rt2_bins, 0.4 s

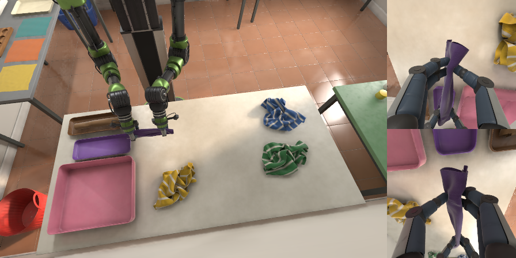R 515 -86 179, -2 1 -100, -100 -1 2, 10, tips 0 -14 144, 12 15 146, -12 12 145. L 513 69 179, -4 0 -100, 100 1 -4, 2, tips 0 8 144, 12 -10 147, -12 -11 146. Base. Camera 960 175 1057, -44 5 -90, 14 99 -1

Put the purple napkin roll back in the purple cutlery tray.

0 139 121 147 128 128 128 255 128 128 128 128 128 128 128 128 128 140 122 147 128 128 128 255 128 128 128 128 128 128 128 128 128 128 128 128
